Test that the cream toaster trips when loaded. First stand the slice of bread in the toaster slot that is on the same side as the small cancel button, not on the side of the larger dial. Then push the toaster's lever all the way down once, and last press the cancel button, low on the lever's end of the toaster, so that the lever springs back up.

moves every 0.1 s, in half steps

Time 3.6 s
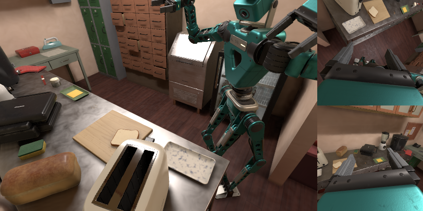C536 R492525517411507454454474585094e561583576 L588544381432573506480474594094e657560342

L500500500500500500460
L490502495499502499460
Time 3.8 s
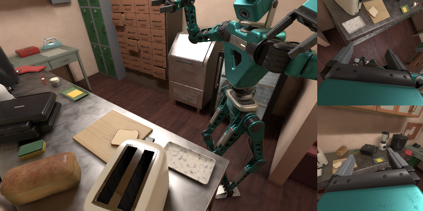C536 R492525517411507454454474585094e561583576 L588544381432573506480474595094e657560342

L476506489496506498460
L455512479493512496460
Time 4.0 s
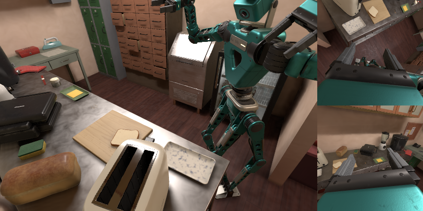C536 R492525517411507454454474585094e561583576 L585544380433574506482476595083e655559341

L432516468489518494460
L415522465488520493462
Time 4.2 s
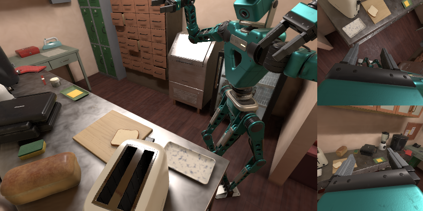C536 R492525517411507454454474585094e561583576 L576547376436576508489481598060e649558337

L406526467485520492500
L405530471483520494500
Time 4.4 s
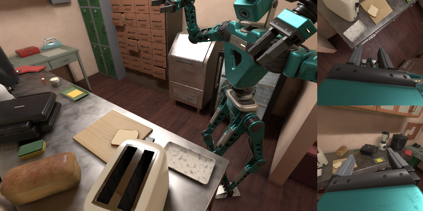C536 R492525517411507454454474585094e561583576 L565550372439579509497487599042e642556333

L405534477485520495500
L403536481485518495500
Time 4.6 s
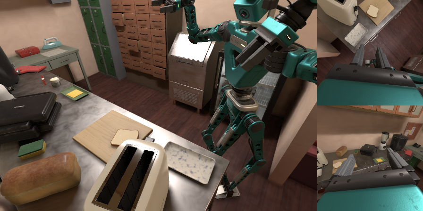C536 R492525517411507454454474585094e561583576 L555554370442581509504492600036e635555329

L403538484482516495500
L403540490483516497500
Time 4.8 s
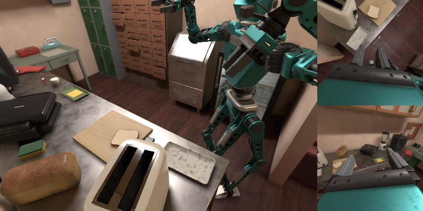C536 R492525517411507454454474585094e561583576 L544558369444582507510499599036e624554326

L404542494483516497500
L405544495482514498500
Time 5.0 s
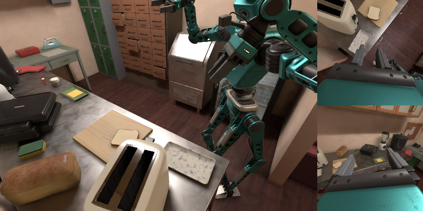C536 R492525517411507454454474585094e561583576 L534563368445584505516504599036e612557324

L404546500482512498500
L405548504480510497500e394538509
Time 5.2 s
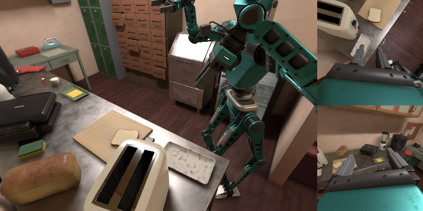C536 R492525517411507454454474585094e561583576 L523569368447585502521511597036e599562324

L408550507479510498500
L408550510477510499500
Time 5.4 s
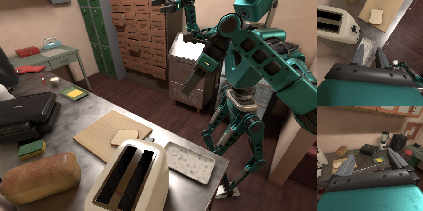C536 R492525517411507454454474585094e561583576 L513574369448585497525519595036e589566326

L409550511476510498500
L409550514476510498500
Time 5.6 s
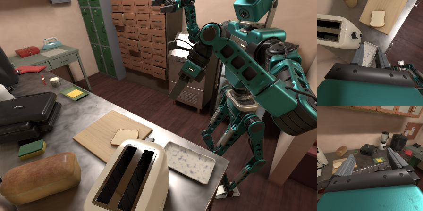C536 R492525517411507454454474585094e561583576 L503580371449585492529527592036e579569329

L410552515476508498500
L410552518475508499500
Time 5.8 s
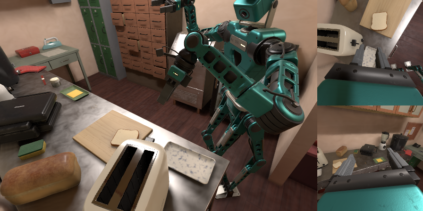C536 R492525517411507454454474585094e561583576 L494586373449585486532534588036e571572333

L412554520472508499500
L414554523470508500500
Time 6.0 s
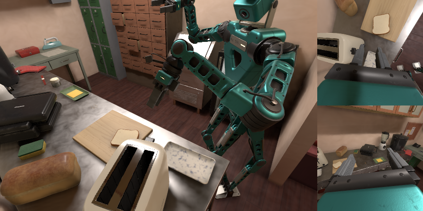C536 R492525517411507454454474585094e561583576 L484592375449583478535544583036e563574339

L416554524469508502500
L417554526467508500500
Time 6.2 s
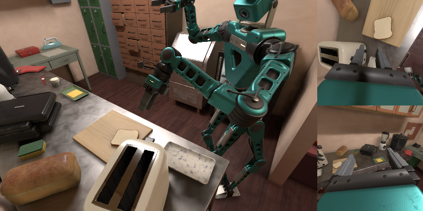C536 R492525517411507454454474585094e561583576 L475598378448580470538553576036e556576344

L418554527467508500500
L423554526466506502500
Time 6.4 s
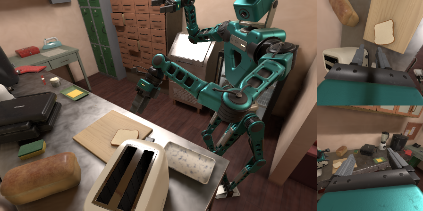C536 R492525517411507454454474585094e561583576 L466604381447576462540562568036e550577351

L428554523466506502500
L439556516470508500500e464494553
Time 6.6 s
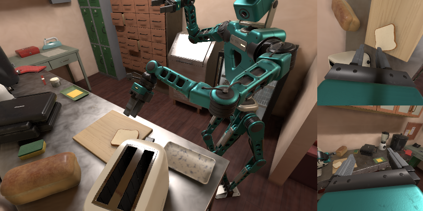C536 R492525517411507454454474585094e561583576 L459610384446571454542570558036e545578359

L450560505476508501500e473484539
L463560493482508501500e482492528
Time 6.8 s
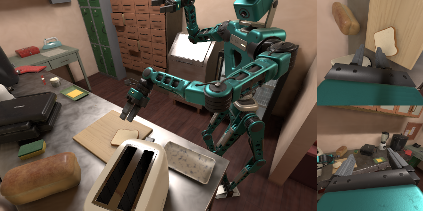C536 R492525517411507454454474585094e561583576 L454617384445566449543575550036e541576364

L474562486486506500500e488500522
L482550484490504498500e492502515
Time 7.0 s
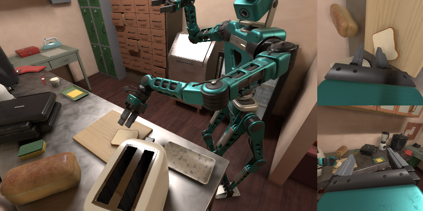C536 R492525517411507454454474585094e561583576 L452622383444564448544577547036e540576366

L488534487494504497500e497504508
L495518494e498504504
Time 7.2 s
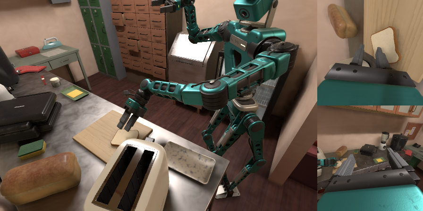C536 R492525517411507454454474585094e561583576 L450626381444564447546577544036e540577367

L500506497500500500500
hold
hold
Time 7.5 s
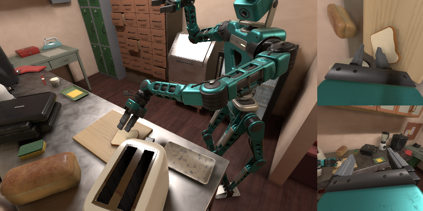C536 R492525517411507454454474585094e561583576 L451627381444564447546577544036e540577367

L499502499
L499508499
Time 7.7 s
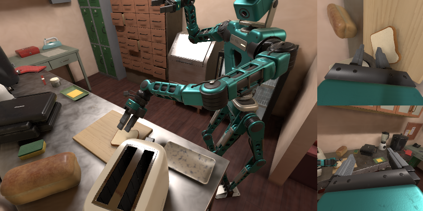C536 R492525517411507454454474585094e561583576 L450627381444564447546577544036e540577367

L496514498
L495526494e496500507
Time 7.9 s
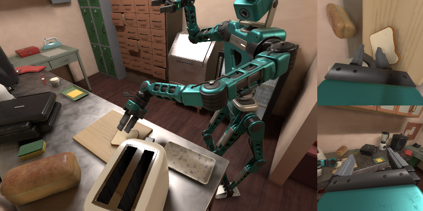C536 R492525517411507454454474585094e561583576 L450628381444564447546577544036e540578368

L495534494e495500510
L496526496e497502508
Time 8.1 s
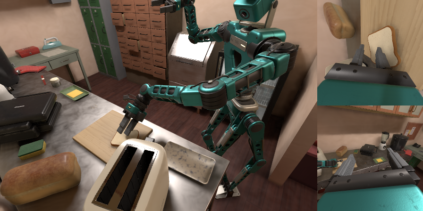C536 R492525517411507454454474585094e561583576 L450631380444563447546577544036e539578369

L500518503
L511508515
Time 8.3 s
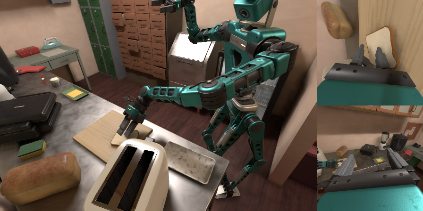C536 R492525517411507454454474585094e561583576 L449634380444563447546577544035e539578370

L519504526499502501500
L526502533
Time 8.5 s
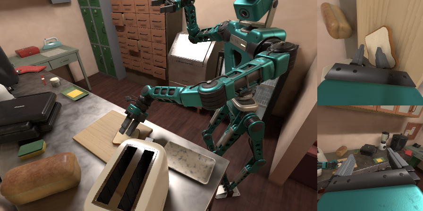C536 R492525517411507454454474585094e561583576 L451634383443563447546578543035e539578370

L526500536499500501500
L526500539499500501500e496492507
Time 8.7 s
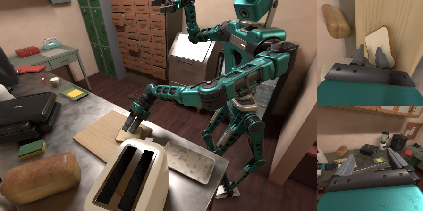C536 R492525517411507454454474585094e561583576 L454634386443562447545578543035e539579370

L526502539e491486511
L526500536499502501500e493492510
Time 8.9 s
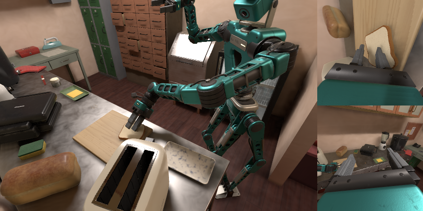C536 R492525517411507454454474585094e561583576 L457634391442562446545579542035e538577371

L526500536e496496507
L524500535e495500510
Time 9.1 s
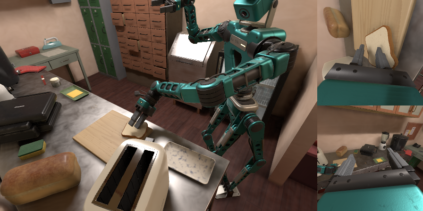C536 R492525517411507454454474585094e561583576 L460634395442561446545579541035e538577371

L522498532499500501500
L516488520
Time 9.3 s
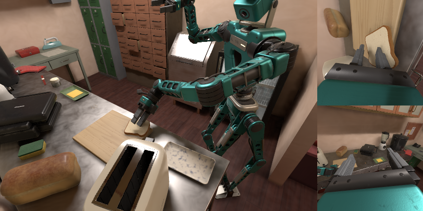C536 R492525517411507454454474585094e561583576 L462634399441560446544580541035e537577372

L514480512
L528482521496500504500e496478501
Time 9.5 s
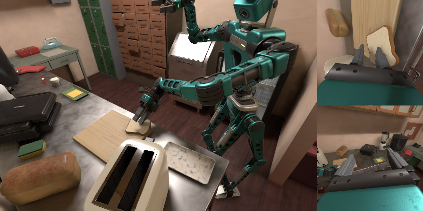C536 R492525517411507454454474585094e561583576 L464632400441560446544580541036e537576372

L550492536493500507500e488472517
L562498546491500508500e485468528
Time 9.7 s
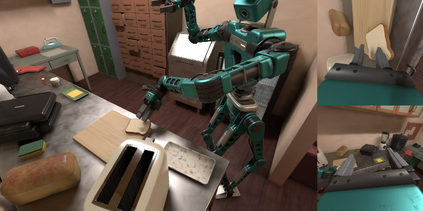C536 R492525517411507454454474585094e561583576 L469631404439557445542582538036e536573374

L561504542490500510500e483476540
L543518528488498511500e486490543
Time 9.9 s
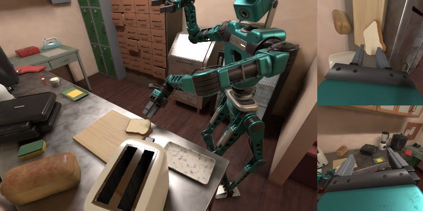C536 R492525517411507454454474585094e561583576 L476631409437552443539585535036e534570378

L521530516490498512500e489502543
L508530506493500510500e493508531
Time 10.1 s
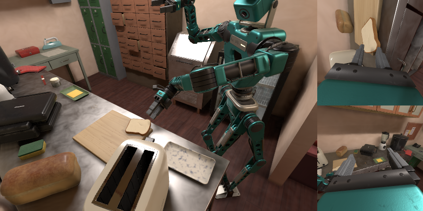C536 R492525517411507454454474585094e561583576 L479633410435548441536588533036e533570383

L503520503494500505500e498512518
L501510501
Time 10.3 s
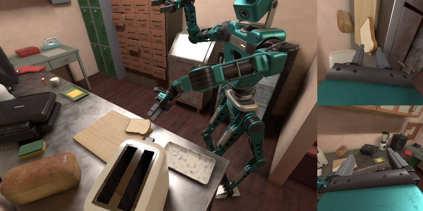C536 R491525517411507454454474585094e561583576 L479636411434544440532590530036e533571385

L500504500
hold
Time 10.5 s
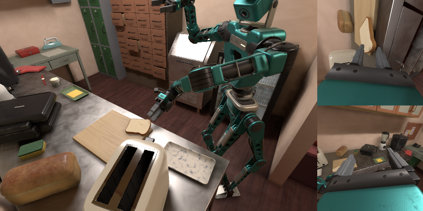C536 R492525517411507454454474585094e561583576 L479637411434544439532590529036e533572385

hold
L499504499
L494508497
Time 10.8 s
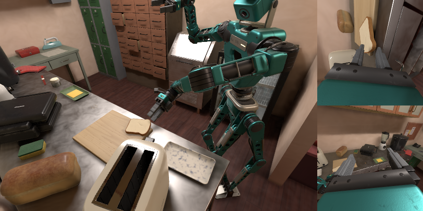C536 R492525517411507454454474585094e561583576 L479637411434544439532590530036e533572385

L489512494
L486516491
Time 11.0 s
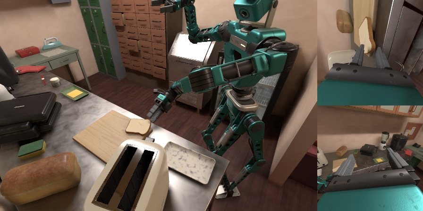C536 R492525517411507454454474585094e561583576 L478638410434544439532590530036e533573385

L485512490
L483506488
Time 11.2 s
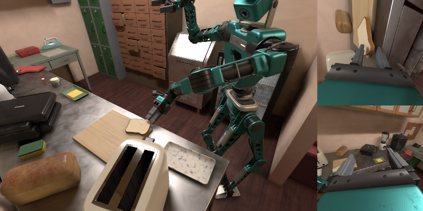C536 R492525517411507454454474585094e561583576 L476640409434544439532590529036e533574385

L484500485
L485500484
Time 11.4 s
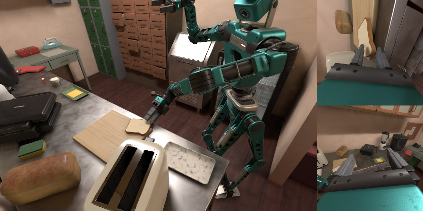C536 R492525517411507454454474585094e561583576 L475640408434544439532590529035e533573385

L488502487
L493502493
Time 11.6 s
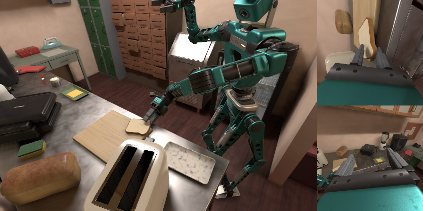C536 R492525517411507454454474585094e561583576 L473640406434544439532590530035e533573384

hold
hold
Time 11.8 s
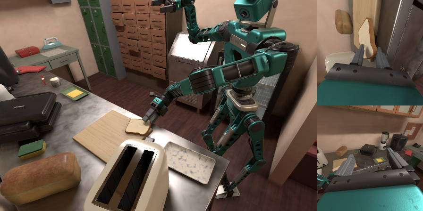C536 R492525517411507454454474585094e561583576 L473640406434544439532590530035e533573384

L499500499500500500473
hold
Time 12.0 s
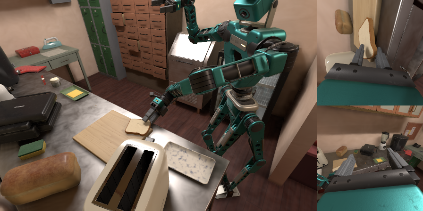C536 R492525517411507454454474585094e561583576 L473640406434544439532590530035e533573384

hold
hold
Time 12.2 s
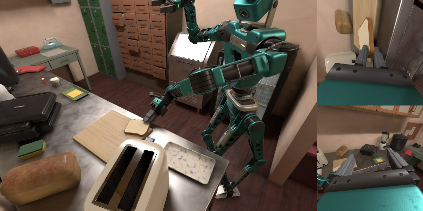C536 R492525517411507454454474585094e561583576 L473640405434544439532590530017e533573384

hold
hold
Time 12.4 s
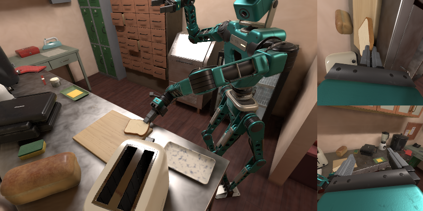C536 R492525517411507454454474585094e561583576 L473640406434544439532590530008e533573384

L500502500500500500497
hold
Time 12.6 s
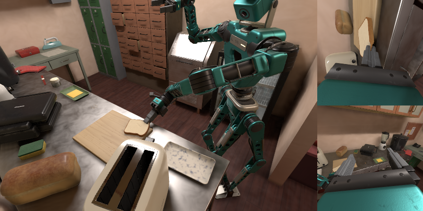C536 R492525517411507454454474585094e561583576 L473640405434544439532590530003e533573384

L500500500500500500505
hold
